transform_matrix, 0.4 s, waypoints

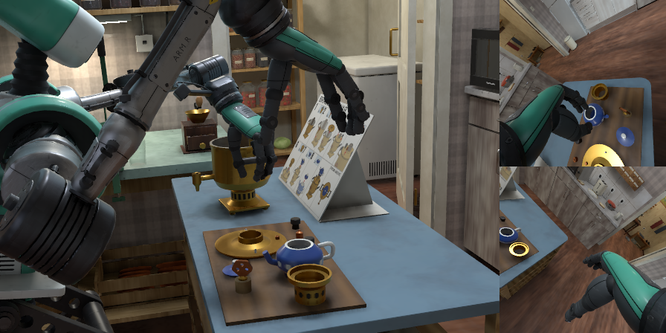R 364 -472 389, 0 0 -100, 100 0 0, 96, tips 15 -12 123, 21 106 124, 4 106 125, -13 107 122, -28 104 102. L 454 -85 228, 1 0 -100, -46 89 0, 26, tips 15 -26 124, 24 -67 125, 7 -68 125, -10 -40 66, -22 -39 60. Base. Camera -4 -1128 546, 39 88 -26, 91 -41 -5
right matrix: 0.000 1.000 -0.001 0.364 1.000 0.000 0.000 -0.472 0.000 -0.001 -1.000 0.389; gripper: 0.096; thumb: 0.015 -0.012 0.123; index: 0.021 0.106 0.124; middle: 0.004 0.106 0.125; ring: -0.013 0.107 0.122; little: -0.028 0.104 0.102
left matrix: -0.887 -0.461 0.010 0.454 -0.461 0.887 0.001 -0.085 -0.010 -0.003 -1.000 0.228; gripper: 0.026; thumb: 0.015 -0.026 0.124; index: 0.024 -0.067 0.125; middle: 0.007 -0.068 0.125; ring: -0.010 -0.040 0.066; little: -0.022 -0.039 0.060
base: 0.000 0.000 0.000

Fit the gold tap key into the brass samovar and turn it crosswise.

right matrix: 0.000 1.000 0.000 0.364 1.000 0.000 0.000 -0.472 0.000 0.000 -1.000 0.389
left matrix: -1.000 -0.029 0.006 0.434 -0.029 1.000 -0.005 -0.104 -0.006 -0.005 -1.000 0.180; index: 0.024 -0.067 0.126; ring: -0.010 -0.040 0.067; little: -0.021 -0.039 0.059
